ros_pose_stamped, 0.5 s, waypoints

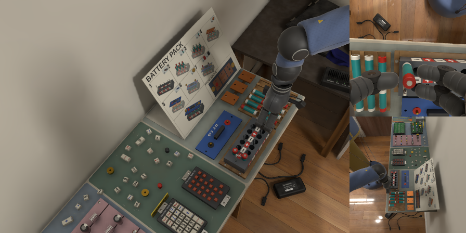R 691 -154 94, -3 5 -100, -49 87 6, 24, tips 0 -24 159, 15 22 160, -15 22 160. Base. Camera 227 318 1092, 53 -15 -83, -40 -91 -9
pose: {position: {x: 0.6910, y: -0.1536, z: 0.0936}, orientation: {x: 0.255, y: -0.966, z: -0.030, w: 0.008}}
gripper: {position: 0.0237}
thumb: {thumb_x: 0.0000, thumb_y: -0.0241, thumb_z: 0.1587}
index: {index_x: 0.0152, index_y: 0.0221, index_z: 0.1599}
middle: {middle_x: -0.0152, middle_y: 0.0221, middle_z: 0.1602}
base: {forward: 0.0000, left: 0.0000, turn_left: 0.000}

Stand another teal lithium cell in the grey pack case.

pose: {position: {x: 0.6904, y: -0.1534, z: 0.0910}, orientation: {x: 0.255, y: -0.966, z: -0.030, w: 0.008}}
gripper: {position: 0.0178}
thumb: {thumb_x: 0.0000, thumb_y: -0.0191, thumb_z: 0.1587}
index: {index_x: 0.0152, index_y: 0.0181, index_z: 0.1599}
middle: {middle_x: -0.0152, middle_y: 0.0181, middle_z: 0.1602}
base: {forward: 0.0001, left: 0.0000, turn_left: 0.000}
